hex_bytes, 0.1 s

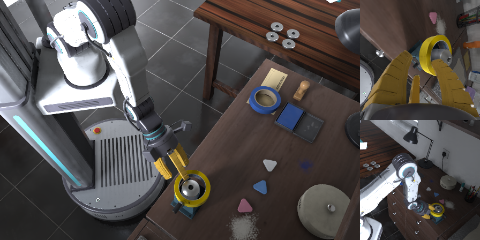R -5 807 312, 44 77 -46, 43 -63 -64, 52. Camera 892, -1 85 52, 100 1 0

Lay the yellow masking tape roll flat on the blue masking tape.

7FC7F57F28957FB7E47F7
